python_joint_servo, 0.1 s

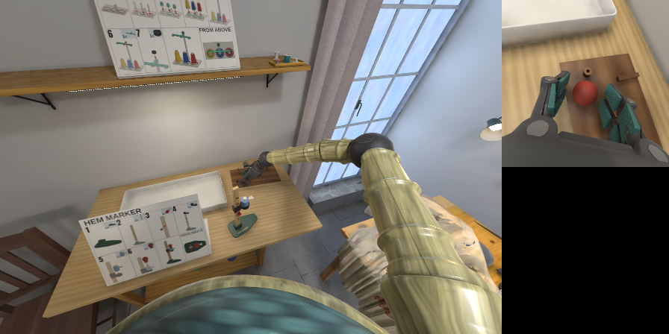R joints 92 15 53 75 -46 -27 131, 861 113 47, 10 56 -82, 98 -17 0, 62. Torso joints 764. Camera 133 7 819, 74 7 -67, 9 -100 0
arm.servo_j([1.598, 0.255, 0.924, 1.302, -0.799, -0.464, 2.284])
arm.gripper.move(0.062)
torso.move(0.764)

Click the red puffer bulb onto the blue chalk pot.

arm.servo_j([1.594, 0.255, 0.932, 1.301, -0.816, -0.465, 2.296])
torso.move(0.763)
